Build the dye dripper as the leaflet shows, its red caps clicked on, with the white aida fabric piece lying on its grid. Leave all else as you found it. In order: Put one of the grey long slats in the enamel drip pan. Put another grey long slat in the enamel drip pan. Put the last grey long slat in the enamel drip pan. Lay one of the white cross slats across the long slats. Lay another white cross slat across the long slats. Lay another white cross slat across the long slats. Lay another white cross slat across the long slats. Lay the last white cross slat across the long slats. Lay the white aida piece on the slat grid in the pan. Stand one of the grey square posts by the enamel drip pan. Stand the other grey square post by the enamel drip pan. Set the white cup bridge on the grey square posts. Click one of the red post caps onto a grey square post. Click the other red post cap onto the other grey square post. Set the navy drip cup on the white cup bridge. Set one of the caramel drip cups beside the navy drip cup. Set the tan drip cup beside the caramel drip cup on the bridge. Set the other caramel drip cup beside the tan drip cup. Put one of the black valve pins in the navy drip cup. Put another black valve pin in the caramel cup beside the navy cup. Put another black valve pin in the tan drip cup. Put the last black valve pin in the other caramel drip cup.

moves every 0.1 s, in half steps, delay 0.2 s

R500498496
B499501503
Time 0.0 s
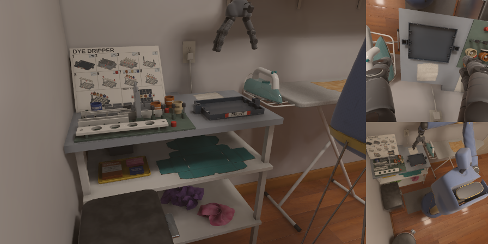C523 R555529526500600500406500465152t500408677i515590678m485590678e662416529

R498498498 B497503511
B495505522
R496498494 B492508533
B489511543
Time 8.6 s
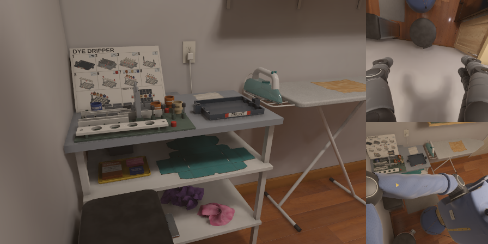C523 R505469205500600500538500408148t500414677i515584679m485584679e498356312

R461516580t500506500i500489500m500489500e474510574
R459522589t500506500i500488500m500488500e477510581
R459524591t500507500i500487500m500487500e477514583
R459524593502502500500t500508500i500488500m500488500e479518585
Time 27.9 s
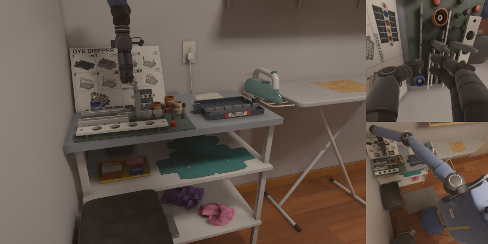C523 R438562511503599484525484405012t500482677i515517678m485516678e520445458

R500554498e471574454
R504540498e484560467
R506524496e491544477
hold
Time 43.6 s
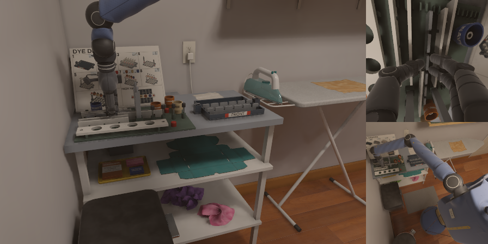C523 R427588486494598521474478594009t500483677i515515678m485515678e529450464

hold
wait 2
R504496498502500500500
hold
hold
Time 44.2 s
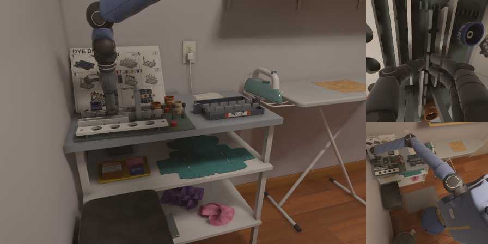C523 R427588486494598521474478594009t500483677i515515678m485515678e529450464

hold
Rt500505500i500495500m500496500
hold
Rt500505500i500495500m500496500
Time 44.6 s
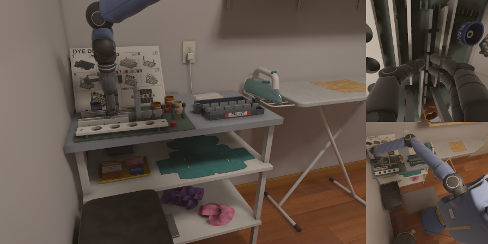C523 R427588486494597522473477594009t500483677i515515678m485515678e529450464

Rt500501500i500499500m500500501
Rt500505498i500496498m500497499
R502498498t500509496i500493497m500494497
Rt500512495i500490496m500491496
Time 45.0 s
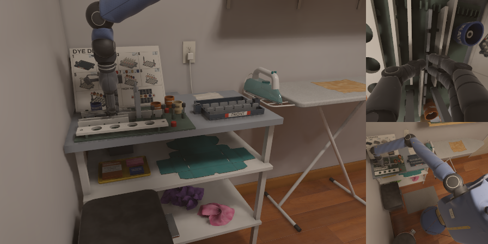C523 R427588486494597522473477594003t500487677i515512679m485512678e529450464

Rt500511495i500491496
Rt500511495i500491496m500491496
hold
R504490500
R504478500
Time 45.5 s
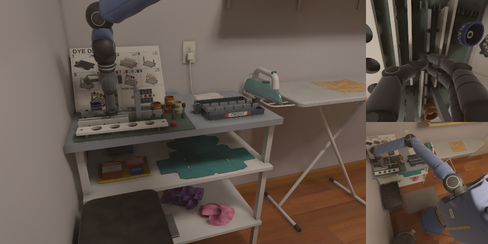C523 R427588486494597522473477594000t500489676i515511678m485512678e529451464

R504462500
R508444500
R514426503
R520412507
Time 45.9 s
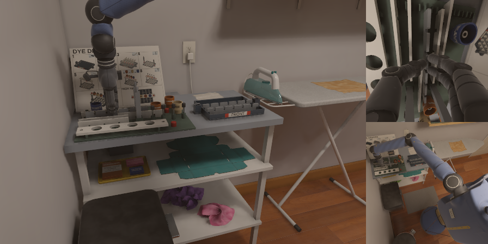C523 R427583486494597522473477594000t500489676i515511678m485511678e531449465

R527400508498500498500m500496499
R533394510
R539396514
R549404519i500495499
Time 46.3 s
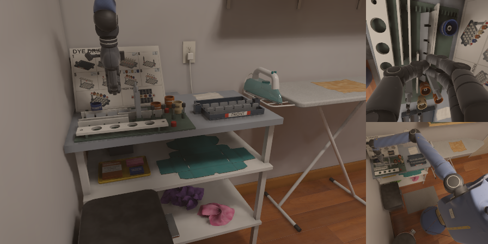C523 R432563488494597521473478594000t500494674i515507676m485507676e539442471

R568424526498500498500
R586450535t500503498i500497499m500498499
R601476542496500496500t500498501i500501500m500502501e576478532
R605490544i500502501e580484529
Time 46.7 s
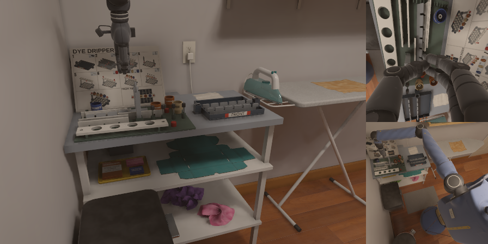C523 R444546493494598521473478594000t500494674i515506676m485506676e553434478

R605498544t500498501
R605500542498500498500t500499501m500501501
R602508540496500498500t500503499i500497499m500498499
R602516540t500508497i500494498m500494498
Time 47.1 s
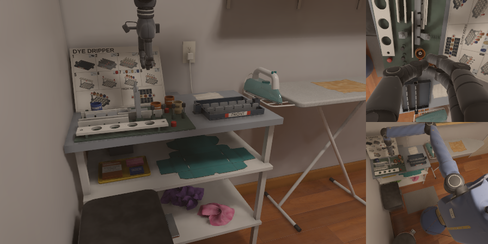C523 R466544503495598520473480594000t500492675i515508677m485508677e572429485

R600528540496498498500t500509496i500493497m500493497e565484510
R596538539t500505498i500496498m500496499e561494509
R593544541t500499501i500500501m500501501
R592546539498500500500t500498501i500501501
